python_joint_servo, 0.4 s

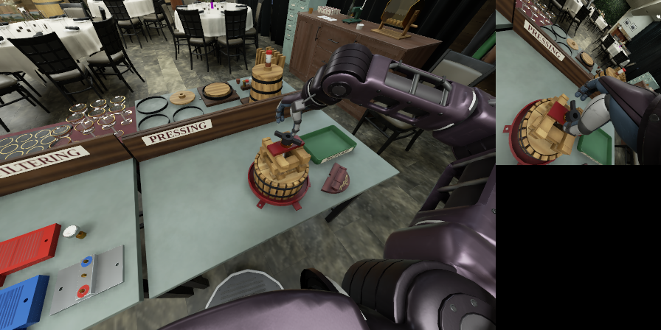R joints 100 70 -84 124 76 -75 46, 460 -221 1149, 0 0 -100, 98 18 0, 52, tips 13 9 105, 20 73 105, 5 75 105, -8 34 55, -18 33 50. Torso joints 733. Base. Head -14 52. Camera 123 -22 1448, 60 -15 -78, -25 -97 0
arm.servo_j([1.749, 1.225, -1.459, 2.170, 1.318, -1.305, 0.809])
arm.gripper.move(0.052)
arm.move_thumb(0.013, 0.009, 0.105)
arm.move_index(0.020, 0.073, 0.105)
arm.move_middle(0.005, 0.075, 0.105)
arm.move_ring(-0.008, 0.034, 0.055)
arm.move_little(-0.018, 0.033, 0.050)
torso.move(0.733)
base.move(0.000, 0.000, 0.000)
head.move(-0.251, 0.901)

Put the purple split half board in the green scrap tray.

arm.servo_j([1.759, 1.226, -1.460, 2.173, 1.330, -1.311, 0.809])
arm.gripper.move(0.056)
arm.move_thumb(0.013, 0.005, 0.105)
arm.move_index(0.020, 0.074, 0.105)
arm.move_middle(0.005, 0.073, 0.105)
arm.move_little(-0.017, 0.033, 0.050)
